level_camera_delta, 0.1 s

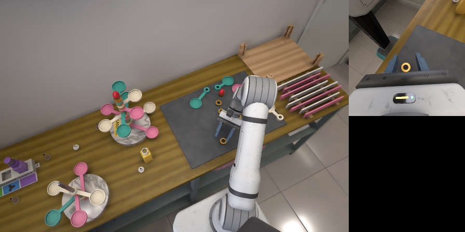R 183 1102 489, -37 70 -60, -86 -1 52, 48. Base. Camera 1193, -4 87 48, 100 5 0

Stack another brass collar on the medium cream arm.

R514523508501499499500
